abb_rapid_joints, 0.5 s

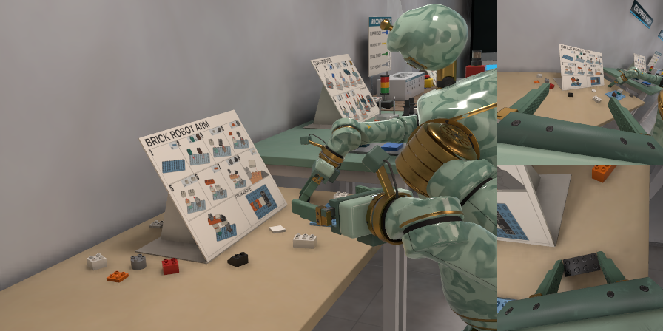R joints 81 60 -69 125 -151 81 22, 578 -218 777, 54 20 -82, 35 -94 0, 63. L joints -34 15 92 138 -59 87 -78, 268 391 972, 83 -56 -7, -56 -83 0, 110. Torso joints 133. Base. Camera -26 1174 1230, 47 -85 -23, -88 -48 -5
T_ROB_R: MoveAbsJ [81.1,60.1,-68.6,124.7,-150.7,80.9,21.5], vmax, fine, tool0;
T_ROB_R: g_MoveTo 63.0;
T_ROB_L: MoveAbsJ [-33.6,15.1,92.5,138.1,-59.1,86.8,-78.2], vmax, fine, tool0;
T_ROB_L: g_MoveTo 110.0;
Set_torso [133.2];
Set_base [0.0,0.0,0.0];

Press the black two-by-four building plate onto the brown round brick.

T_ROB_R: MoveAbsJ [86.2,61.5,-65.8,128.2,-138.9,82.0,9.6], vmax, fine, tool0;
T_ROB_R: g_MoveTo 59.8;
Set_base [-0.1,0.1,0.0];
